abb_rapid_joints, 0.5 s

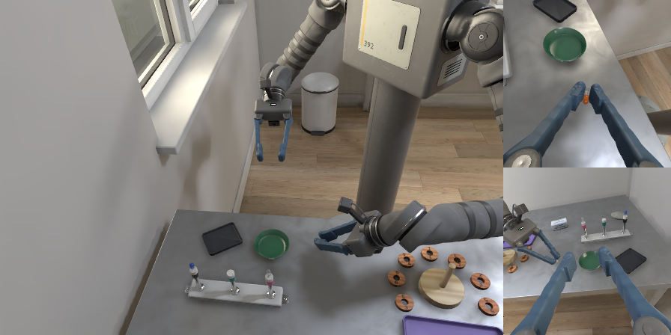R joints 22 26 -38 127 -164 63 -10, 516 29 989, 60 72 -35, 77 -64 0, 38. L joints 15 46 -16 103 -121 85 -75, 516 237 847, 26 -67 -70, -93 -36 0, 8. Camera 897 621 1583, -35 -65 -67, -83 54 -9
T_ROB_R: MoveAbsJ [22.1,25.6,-37.6,127.3,-164.1,63.2,-10.1], vmax, fine, tool0;
T_ROB_R: g_MoveTo 37.8;
T_ROB_L: MoveAbsJ [14.9,46.0,-15.8,103.1,-121.1,84.6,-75.0], vmax, fine, tool0;
T_ROB_L: g_MoveTo 7.7;

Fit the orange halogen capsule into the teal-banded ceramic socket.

T_ROB_L: MoveAbsJ [16.6,45.8,-13.2,105.4,-122.7,90.1,-53.7], vmax, fine, tool0;
T_ROB_L: g_MoveTo 0.0;
